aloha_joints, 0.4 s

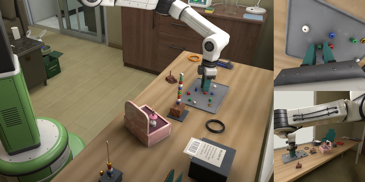R joints -2 80 108 70 -86 -70 135, 771 -322 780, 0 0 -100, -44 -90 0, 24. Torso joints 394. Base. Camera 60 -1052 1413, 36 75 -56, 90 -43 0
[-0.035, 1.395, 1.881, 1.227, -1.506, -1.226, 2.364, 0.26, 0.394, 0.000, 0.000, 0.000]

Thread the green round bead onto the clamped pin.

[-0.034, 1.392, 1.881, 1.223, -1.504, -1.224, 2.366, 0.12, 0.394, 0.000, 0.000, 0.000]
